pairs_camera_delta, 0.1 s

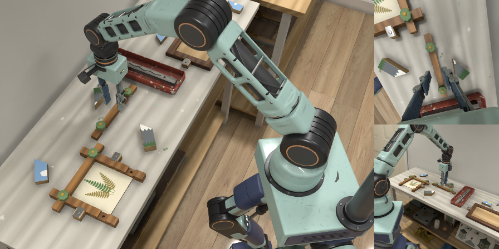R -223 -73 1364, -3 59 81, -89 -38 25, 37. Base. Camera 1930, 2 -58 -81

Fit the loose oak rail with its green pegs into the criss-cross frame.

position x=+0 y=+2 z=+2 rotation rx=+0.0 ry=+0.0 rz=+0.1 | base forward=+0 left=+0 turn_left=+0.0
